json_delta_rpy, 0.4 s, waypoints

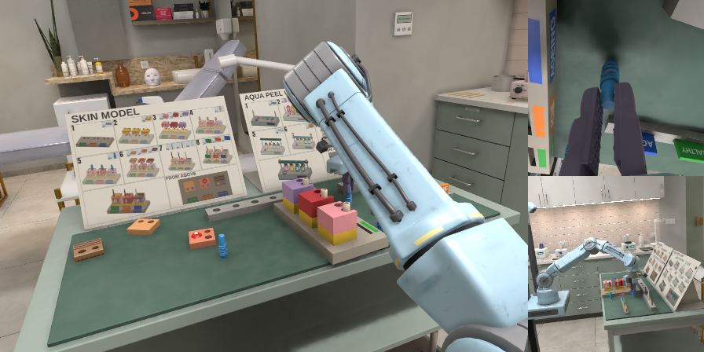R 658 -203 58, 0 0 -100, 51 -86 0, 10. Camera -77 265 409, 89 -30 -34, -34 -94 -7

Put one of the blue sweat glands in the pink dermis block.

{"arm": {"position": {"x": -3.3, "y": 2.3, "z": 22.0}, "rotation": {"roll": -0.1, "pitch": 0.1, "yaw": -0.1}, "grip": 0.09}}
